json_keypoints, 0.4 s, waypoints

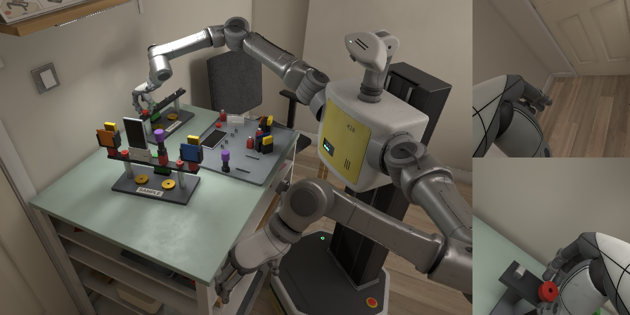R 665 -628 138, -2 -1 -100, 68 -74 -1, 30, tips 15 27 134, 26 73 135, 7 74 135, -10 43 70. L 604 339 233, 0 0 -100, -100 0 0, 104, tips 9 10 133, 25 -112 135, 6 -113 135, -11 -113 131. Base. Camera 785 713 872, -30 -73 -61, -93 38 0
{"right": {"points": [666.7, -627.3, 257.5, 647.8, -609.5, 137.7, 681.7, -646.4, 137.4], "thumb": [14.8, 27.5, 133.7], "index": [25.6, 73.1, 135.5], "middle": [7.0, 74.4, 135.1], "ring": [-10.5, 43.2, 70.2]}, "left": {"points": [603.9, 338.4, 353.4, 541.8, 338.6, 233.6, 665.5, 338.6, 233.3], "thumb": [8.8, 9.9, 133.1], "index": [24.9, -112.4, 134.9], "middle": [6.5, -112.6, 135.3], "ring": [-11.3, -113.2, 131.3]}, "base": [0.0, 0.0, 0.000]}

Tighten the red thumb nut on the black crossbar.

{"right": {"points": [666.1, -629.0, 258.2, 647.0, -620.3, 138.3, 684.6, -638.4, 138.2], "thumb": [15.0, 31.7, 134.2], "index": [25.7, 68.1, 135.5], "middle": [7.2, 72.9, 135.1], "ring": [-10.5, 43.2, 70.3]}, "left": {"points": [603.6, 338.0, 353.3, 541.5, 338.3, 233.4, 665.2, 338.3, 233.2]}, "base": [-0.3, -0.1, 0.000]}
